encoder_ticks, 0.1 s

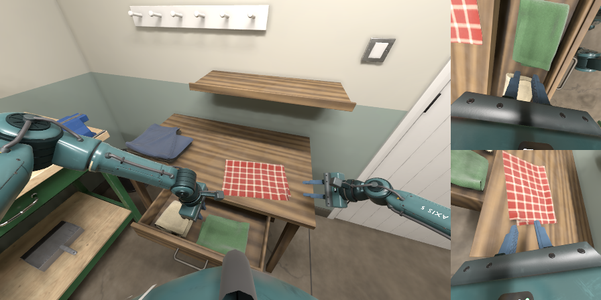R joints 41 64 -65 87 -61 30 -114, 520 -285 854, 49 61 -63, 80 -2 60, 34. L joints 89 29 -126 105 68 -48 -17, 424 108 819, 16 -10 -98, -96 23 -18, 24. Torso joints 438. Base. Head 3 40. Camera 114 4 1375, 76 4 -64, 5 -100 0
2509,2773,1303,3036,1348,2392,750,34,3063,2379,615,3242,2820,1496,1849,24,438,0,0,2048,2082,2504

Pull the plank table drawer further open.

2510,2774,1303,3037,1348,2392,752,34,3019,2371,619,3197,2890,1480,1761,24,436,0,0,2048,2082,2505
